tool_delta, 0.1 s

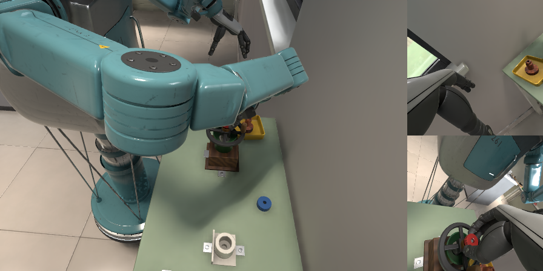R 71 431 440, 0 100 0, -64 0 76, 19, tips 16 30 124, 24 64 124, 7 65 124. L 92 403 750, 0 100 0, -100 0 7, 96, tips 15 12 123, 21 -106 124, 4 -106 125. Base. Camera 1387, 2 74 67, 100 -2 0

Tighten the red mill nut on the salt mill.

R500500500500500554485t502516495i499494499m500494498 L500500500 B500500500
